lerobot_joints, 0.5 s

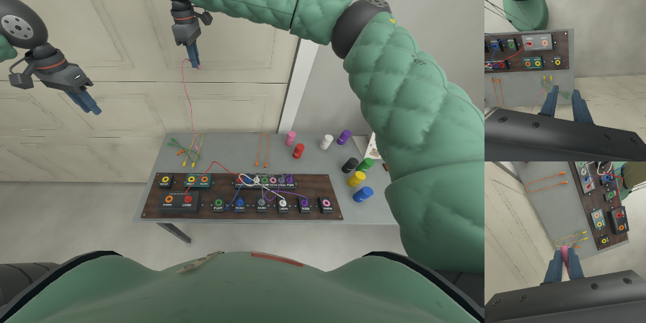R joints 96 8 -85 80 95 -99 -6, 797 182 527, -1 -5 -100, -98 19 0, 13. L joints 97 84 -85 127 -83 98 -153, 560 470 497, 0 0 -100, 28 96 0, 27. Torso joints 869. Base. Head 0 54. Camera 138 8 817, 58 0 -82, 0 -100 0
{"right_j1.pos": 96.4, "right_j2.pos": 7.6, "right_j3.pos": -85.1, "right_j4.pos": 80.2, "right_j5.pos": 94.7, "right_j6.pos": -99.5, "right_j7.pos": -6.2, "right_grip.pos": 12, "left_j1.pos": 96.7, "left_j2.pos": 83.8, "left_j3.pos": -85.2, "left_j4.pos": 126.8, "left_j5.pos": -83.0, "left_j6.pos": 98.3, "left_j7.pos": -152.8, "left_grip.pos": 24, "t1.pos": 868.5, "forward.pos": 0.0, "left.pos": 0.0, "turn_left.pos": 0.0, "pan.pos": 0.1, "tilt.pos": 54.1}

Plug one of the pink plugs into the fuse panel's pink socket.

{"right_j1.pos": 97.2, "right_j2.pos": 9.7, "right_j3.pos": -81.9, "right_j4.pos": 80.0, "right_j5.pos": 95.7, "right_j6.pos": -98.5, "right_j7.pos": -16.2, "right_grip.pos": 0, "left_j1.pos": 96.6, "left_j2.pos": 83.9, "left_j3.pos": -85.3, "left_j4.pos": 126.7, "left_j5.pos": -83.1, "left_j6.pos": 98.2, "left_j7.pos": -153.0, "left_grip.pos": 24, "t1.pos": 869.1, "forward.pos": 0.0, "left.pos": 0.0, "turn_left.pos": 0.0, "pan.pos": 0.0, "tilt.pos": 54.0}
